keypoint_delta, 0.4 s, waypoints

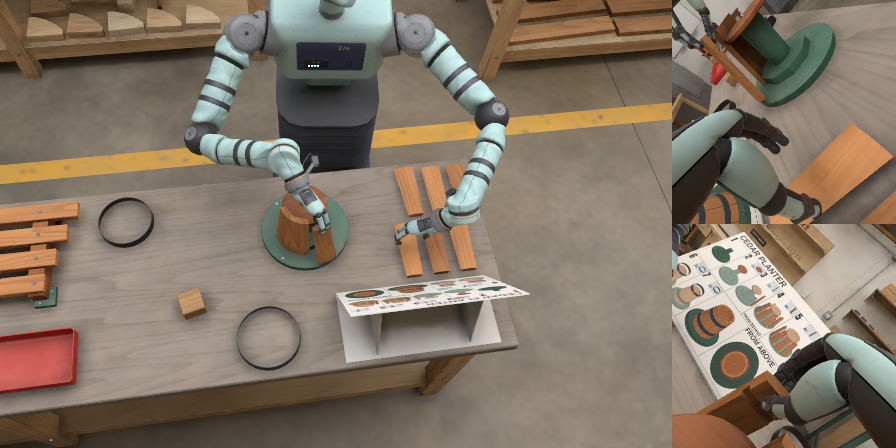R 23 1378 684, 21 91 -35, 48 -41 -78, 11, tips 14 27 105, 18 51 105, 4 50 105. L 277 1491 712, -2 100 0, 99 2 14, 61, tips 13 -3 105, 17 -76 106, 3 -76 105. Base. Camera 2381, 4 89 45, 100 -4 0

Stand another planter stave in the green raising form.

R507499500486503514477517530t501516495i499492497m500494498 L500536497499500500499499498t500500500i500500500m500499500 B500500500
